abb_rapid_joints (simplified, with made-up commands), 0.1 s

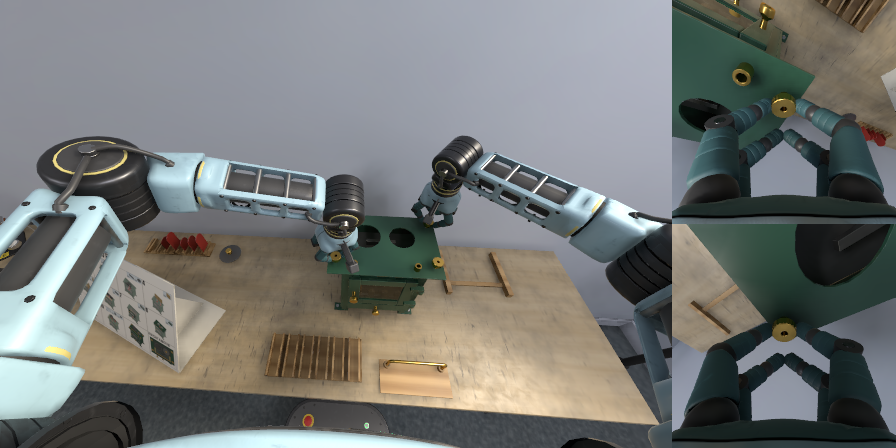R joints 77 41 -82 86 -114 84 165, 578 -227 302, 23 -12 -97, 49 87 0, 19, tips 18 -17 131, 19 18 131, -19 8 127, -19 -6 127. L joints 94 19 -105 103 -105 81 -159, 456 30 302, 24 10 -97, -41 91 0, 19, tips 19 17 131, 19 -18 132, -19 -7 128, -19 7 127. Torso joints 851. Base. Camera 131 3 786, 64 4 -77, 6 -100 0
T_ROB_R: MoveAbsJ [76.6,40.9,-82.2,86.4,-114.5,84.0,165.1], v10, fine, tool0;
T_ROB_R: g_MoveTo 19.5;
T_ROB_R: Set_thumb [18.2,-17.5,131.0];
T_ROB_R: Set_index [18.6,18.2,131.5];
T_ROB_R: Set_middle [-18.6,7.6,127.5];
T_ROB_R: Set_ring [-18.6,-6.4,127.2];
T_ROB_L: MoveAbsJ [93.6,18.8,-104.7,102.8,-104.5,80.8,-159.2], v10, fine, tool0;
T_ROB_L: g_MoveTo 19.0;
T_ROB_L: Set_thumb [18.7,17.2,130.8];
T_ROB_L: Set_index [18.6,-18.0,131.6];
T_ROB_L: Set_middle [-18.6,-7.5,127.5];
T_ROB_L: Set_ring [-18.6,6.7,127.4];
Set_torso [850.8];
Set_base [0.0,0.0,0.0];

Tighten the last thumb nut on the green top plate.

T_ROB_R: MoveAbsJ [76.7,41.6,-82.3,87.1,-114.0,82.8,159.7], v30, fine, tool0;
T_ROB_R: g_MoveTo 23.4;
T_ROB_R: Set_thumb [18.2,-20.5,131.0];
T_ROB_R: Set_index [18.6,21.2,131.5];
T_ROB_R: Set_middle [-18.6,10.6,127.5];
T_ROB_R: Set_ring [-18.6,-9.4,127.3];
T_ROB_L: MoveAbsJ [93.3,18.0,-104.5,101.7,-103.9,82.3,-154.2], v50, fine, tool0;
T_ROB_L: g_MoveTo 23.0;
T_ROB_L: Set_thumb [18.7,20.2,130.8];
T_ROB_L: Set_index [18.6,-21.1,131.5];
T_ROB_L: Set_middle [-18.6,-10.4,127.5];
T_ROB_L: Set_ring [-18.6,9.7,127.3];
